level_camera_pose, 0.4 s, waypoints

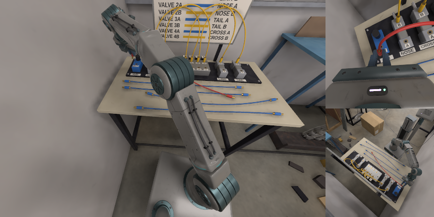R -179 308 648, 3 83 56, 92 20 -33, 13. Base. Camera 454, 0 79 61, 100 0 0
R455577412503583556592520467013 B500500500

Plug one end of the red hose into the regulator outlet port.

R455584419506572569599506485000
